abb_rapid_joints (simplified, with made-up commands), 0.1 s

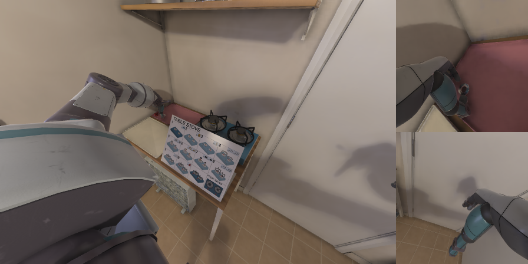R joints 86 64 -81 115 -126 68 -124, 673 -287 245, 0 0 -100, 100 0 0, 119, tips 21 -14 152, 30 130 154, 6 130 154. L joints 86 72 -119 48 82 -29 56, 562 974 15, 0 0 -100, -50 -86 0, 29, tips 25 -24 134, 25 -93 135, 9 -54 93. Torso joints 562. Base. Head 45 42. Camera 97 59 689, 52 53 -67, 71 -71 0
T_ROB_R: MoveAbsJ [86.4,63.9,-81.3,114.8,-125.8,67.6,-123.5], v10, fine, tool0;
T_ROB_R: g_MoveTo 119.0;
T_ROB_R: Set_thumb [21.3,-13.6,151.9];
T_ROB_R: Set_index [30.0,129.6,153.6];
T_ROB_R: Set_middle [5.7,130.3,154.5];
T_ROB_L: MoveAbsJ [86.0,72.5,-119.4,48.2,81.6,-29.2,55.7], v10, fine, tool0;
T_ROB_L: g_MoveTo 29.1;
T_ROB_L: Set_thumb [24.7,-24.0,133.6];
T_ROB_L: Set_index [24.7,-92.6,135.1];
T_ROB_L: Set_middle [8.6,-54.4,92.7];
Set_torso [561.8];
Set_base [0.0,0.0,0.0];
Set_head [45.0,42.0];

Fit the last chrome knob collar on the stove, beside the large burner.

T_ROB_R: MoveAbsJ [86.4,64.0,-81.3,114.8,-125.8,67.6,-123.5], v10, fine, tool0;
T_ROB_R: Set_index [30.0,129.5,153.6];
T_ROB_R: Set_middle [5.7,130.2,154.5];
T_ROB_L: MoveAbsJ [84.5,71.8,-119.1,47.1,82.7,-28.1,55.5], v80, fine, tool0;
T_ROB_L: g_MoveTo 29.3;
T_ROB_L: Set_thumb [24.7,-23.9,133.6];
T_ROB_L: Set_index [24.8,-92.9,135.2];
T_ROB_L: Set_middle [8.6,-54.5,92.7];
Set_base [-0.1,0.0,0.0];
